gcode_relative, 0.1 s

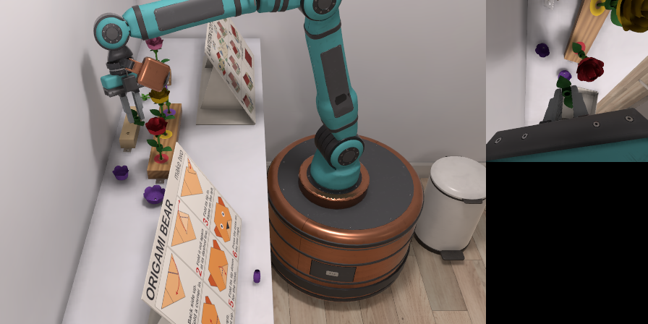R 746 -85 210, 1 36 -93, -100 2 -1, 18. Base. Camera 1110 989 1048, -40 -62 -67, -84 55 0

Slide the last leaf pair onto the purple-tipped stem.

G91 G1 X-17.7 Y-20.1 Z9.0 A0.6 B-0.3 C2.9 S17.0
